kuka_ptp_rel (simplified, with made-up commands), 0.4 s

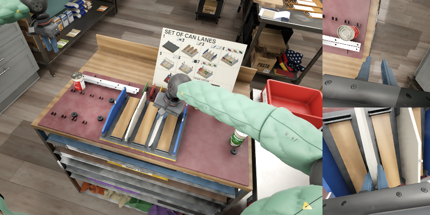R joints 130 34 -127 113 -51 57 43, 681 -63 81, -8 26 -96, -22 94 27, 8. L joints 139 70 -125 102 -73 98 42, 687 532 195, 0 0 -100, -23 97 0, 26. Torso joints 527. Camera 190 -282 756, 60 27 -75, 48 -87 7

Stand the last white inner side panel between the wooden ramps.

R: PTP_REL {A1 -0.84, A2 -0.18, A3 -0.37, A4 0.11, A5 -0.85, A6 -0.90, A7 0.19}
R: GRIP(0.0)
